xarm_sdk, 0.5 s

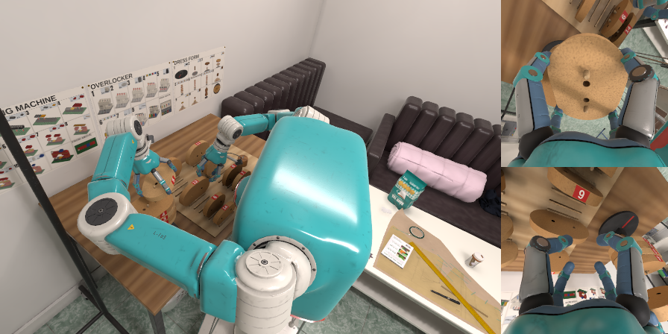R 347 -234 208, 28 22 -93, 54 76 35, 50, tips 0 -31 123, 32 0 123, 0 32 123, -33 0 123. L 446 -57 282, -23 -18 -95, -44 -86 27, 112, tips 0 66 123, 60 0 124, 0 -60 125, -66 0 123. Base. Camera 58 477 917, 13 -75 -65, -95 -28 13
right.set_servo_cartesian([347.1, -233.6, 207.7, 159.6, 5.5, 142.6])
right.set_gripper_position(339)
right.move_thumb(0.0, -31.5, 122.6)
right.move_index(31.7, 0.0, 123.2)
right.move_middle(0.0, 32.3, 122.8)
right.move_ring(-32.7, 0.0, 122.7)
left.set_servo_cartesian([445.9, -57.0, 282.4, 164.1, 7.0, -28.9])
left.set_gripper_position(758)
left.move_thumb(0.0, 65.8, 123.4)
left.move_index(59.9, 0.0, 124.1)
left.move_middle(0.0, -60.0, 124.6)
left.move_ring(-65.8, 0.0, 122.8)
base.move(0.0, 0.0, 0.0)

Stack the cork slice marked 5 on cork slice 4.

right.set_servo_cartesian([321.5, -230.4, 165.3, 172.5, 0.6, 126.7])
right.set_gripper_position(341)
right.move_thumb(0.0, -32.3, 123.2)
right.move_index(32.0, 0.0, 122.4)
right.move_middle(0.0, 32.1, 122.8)
right.move_ring(-32.4, 0.0, 122.7)
left.set_servo_cartesian([452.9, -37.6, 278.2, 172.7, 1.8, -47.7])
left.set_gripper_position(656)
left.move_thumb(0.0, 19.7, 120.3)
left.move_index(3.9, 5.0, 112.1)
left.move_middle(-5.0, -4.0, 112.6)
left.move_ring(2.2, 5.0, 106.8)
